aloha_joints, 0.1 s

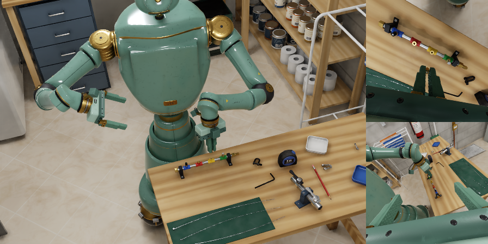R joints 76 51 -41 96 -87 101 -68, 475 -176 389, -4 85 -52, 99 -3 -13, 110. L joints 56 29 -54 113 105 -140 140, 454 132 122, 17 -1 -99, -38 92 -7, 8. Torso joints 341. Base. Camera 1667 -34 1456, -72 4 -69, 12 99 -7
[0.971, 0.506, -0.944, 1.979, 1.828, -2.437, 2.440, 0.07, 1.321, 0.890, -0.712, 1.669, -1.513, 1.767, -1.186, 1.00, 0.341, 0.000, 0.000, 0.000]

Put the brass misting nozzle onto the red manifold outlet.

[1.052, 0.428, -1.022, 1.859, 1.909, -2.425, 2.403, 0.00, 1.323, 0.890, -0.711, 1.670, -1.512, 1.768, -1.185, 1.00, 0.340, 0.000, 0.000, 0.000]
